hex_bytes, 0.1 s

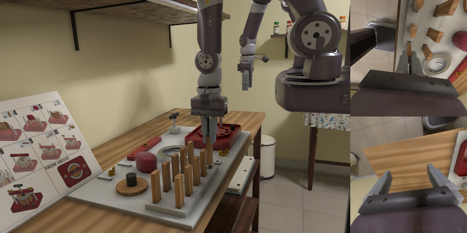R 352 193 1345, 0 100 0, -42 0 -91, 94. L 88 255 749, -1 100 0, -91 -1 41, 11. Base. Camera 1222, -1 24 97, 100 5 0

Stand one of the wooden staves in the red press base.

80080080080080080000074F82479C7FC80189EFF2800800800
